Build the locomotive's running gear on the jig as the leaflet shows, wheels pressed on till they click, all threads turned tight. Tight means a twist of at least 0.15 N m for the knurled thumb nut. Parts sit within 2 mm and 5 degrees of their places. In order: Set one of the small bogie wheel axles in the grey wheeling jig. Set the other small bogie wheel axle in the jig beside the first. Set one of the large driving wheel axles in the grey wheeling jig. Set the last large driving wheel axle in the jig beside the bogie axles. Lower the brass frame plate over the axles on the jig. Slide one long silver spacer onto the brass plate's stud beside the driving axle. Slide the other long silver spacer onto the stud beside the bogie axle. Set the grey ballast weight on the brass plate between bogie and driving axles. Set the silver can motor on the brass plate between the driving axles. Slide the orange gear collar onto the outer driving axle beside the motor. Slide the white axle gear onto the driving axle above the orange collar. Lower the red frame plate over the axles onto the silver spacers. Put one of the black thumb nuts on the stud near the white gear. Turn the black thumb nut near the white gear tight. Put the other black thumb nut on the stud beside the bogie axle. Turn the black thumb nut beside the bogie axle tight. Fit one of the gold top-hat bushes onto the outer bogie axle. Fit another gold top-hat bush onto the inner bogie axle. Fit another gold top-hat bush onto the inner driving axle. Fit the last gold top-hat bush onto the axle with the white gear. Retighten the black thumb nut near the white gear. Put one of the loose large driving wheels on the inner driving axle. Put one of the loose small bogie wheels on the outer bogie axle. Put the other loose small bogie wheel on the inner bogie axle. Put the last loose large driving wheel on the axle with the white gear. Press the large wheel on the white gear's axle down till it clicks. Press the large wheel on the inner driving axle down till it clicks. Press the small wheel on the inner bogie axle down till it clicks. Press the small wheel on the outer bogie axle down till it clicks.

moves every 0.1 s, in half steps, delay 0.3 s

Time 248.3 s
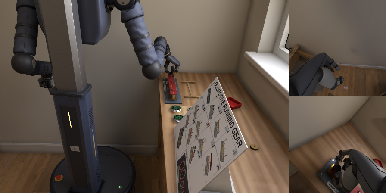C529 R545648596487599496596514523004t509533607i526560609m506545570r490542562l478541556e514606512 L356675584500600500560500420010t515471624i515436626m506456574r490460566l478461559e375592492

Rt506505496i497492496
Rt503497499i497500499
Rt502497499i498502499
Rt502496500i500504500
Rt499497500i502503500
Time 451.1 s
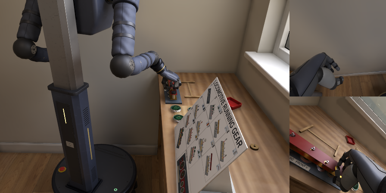C529 R542648541505600500600495499003t517534606i518562608m507544567r490541560l479540555e483584468 L374664604500600500539500408010t515471624i515436626m506456574r490460566l478461559e371581509

R500502498
R500502498
hold
hold
hold
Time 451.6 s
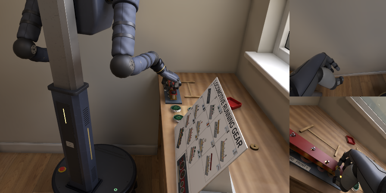C529 R542649541505600500600495499003t517534606i518562608m507544567r491541560l479540555e483584468 L374664604500600500539500408010t515471624i515436626m506456574r490460566l478461559e371581509

Rt500501500i500499500
hold
Rt500499500i500501500
Rt500497500i500503500
Rt500496500i500504500
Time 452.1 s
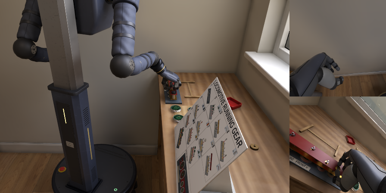C529 R542649541505600500600495499004t517534606i518562608m507544567r490541560l479540555e483584468 L374664604500600500539500408010t515471624i515436626m506456574r490460566l478461559e371581509

Rt500494501i500505500m500500502r500500502l500500502
Rm500500504r500499504l500499502
Rt500496500i499502500m500500505r500499504l500499503
Rm500500504
Rr500500502l500500502
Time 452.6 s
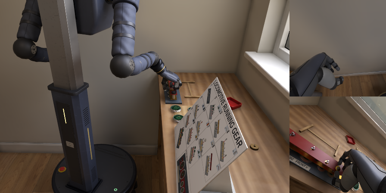C529 R542649541505600500600495499011t517529606i518567608m507544569r491541561l479540556e483584468 L374664604500600500539500408010t515471624i515436626m506456574r490460566l478461559e371581509

hold
Rm500500501
hold
Rt500505500i501495500r499500501
R500498498
Ri501495500
Ri500495500
Rt500501500i500495500
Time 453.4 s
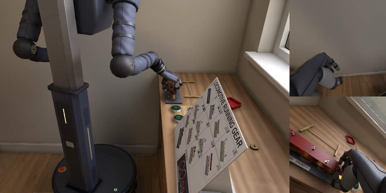C529 R542649541505600500600495499013t517527606i517567608m507543574r490540566l478539559e483584468 L374664604500600500539500408010t515471624i515436626m506456574r490460566l478461559e371581509

Rt500502500i500497500
Rt500503500i500500499
Rt500504500
R498500500
Rt500500499i500497499
